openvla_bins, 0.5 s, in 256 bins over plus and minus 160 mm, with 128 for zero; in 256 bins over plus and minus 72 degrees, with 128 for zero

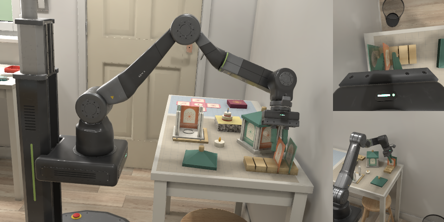R 365 121 1142, -8 99 -9, -100 -8 5, 20. Base. Camera 517, 6 -95 -30

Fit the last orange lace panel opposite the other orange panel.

128 128 128 128 128 128 0 128 128 128
